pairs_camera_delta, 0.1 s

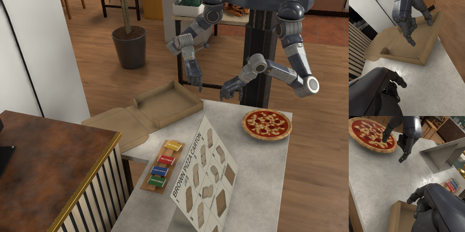R 119 -161 1820, 8 77 63, 27 60 -76, 49, tips 15 3 124, 15 91 126, 6 44 74, -10 40 66, -22 39 60. L 277 -86 1712, 7 76 64, 99 -1 -10, 50, tips 15 -3 125, 15 -91 125, 6 -44 74, -10 -40 66, -21 -39 60. Base. Camera 1121, -5 -78 -62

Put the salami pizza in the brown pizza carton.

R: position x=+0 y=+0 z=+0 grip=-1 thumb thumb_x=+0 thumb_y=+0 thumb_z=+0 index index_x=+1 index_y=+1 index_z=+0 middle middle_x=+0 middle_y=+0 middle_z=-1 ring ring_x=+0 ring_y=+0 ring_z=+0 little little_x=+0 little_y=+0 little_z=+0 | L: position x=+0 y=+0 z=+0 thumb thumb_x=+0 thumb_y=+0 thumb_z=-1 index index_x=+0 index_y=+0 index_z=+0 middle middle_x=+0 middle_y=+0 middle_z=+0 ring ring_x=+0 ring_y=+0 ring_z=+0 little little_x=-1 little_y=+0 little_z=+0 | base forward=+4 left=+17 turn_left=+5.4
